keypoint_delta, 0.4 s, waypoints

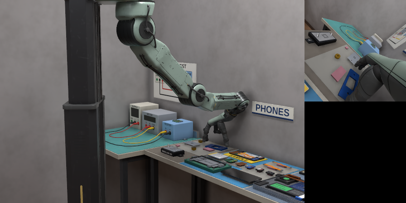R 324 540 2102, 0 100 6, -71 -4 70, 115, tips 19 -11 148, 31 123 150, 8 123 150, -13 48 80. Base. Camera 578, 0 16 99, 100 1 0

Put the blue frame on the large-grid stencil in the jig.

R499525499496499503503499497t500500500i500500501m500500500r500500500 B500500500
